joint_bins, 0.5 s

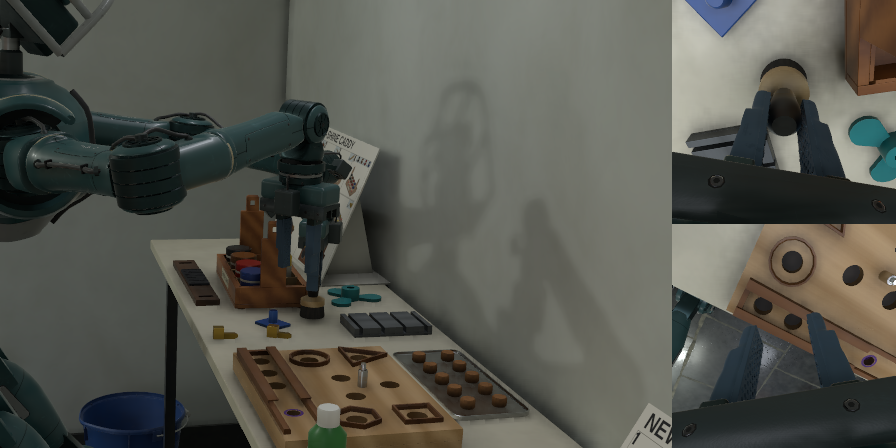R joints 99 67 -88 105 -84 98 -3, 431 -335 188, 1 1 -100, 67 -74 0, 36. L joints 84 -1 -89 53 85 -87 28, 551 -26 69, -1 0 -100, 43 90 0, 22. Torso joints 349. Base. Camera 16 -1821 574, 30 93 -21, 95 -29 5

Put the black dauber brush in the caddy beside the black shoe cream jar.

125 129 126 129 126 124 128 84 146 153 140 138 137 106 97 0 135 128 128 128
